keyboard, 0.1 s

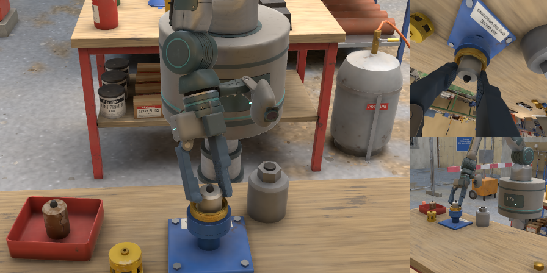R 33 593 774, 23 84 -49, 91 0 42, 43. Camera 721, 0 53 85, 100 0 0

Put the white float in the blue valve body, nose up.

> z18
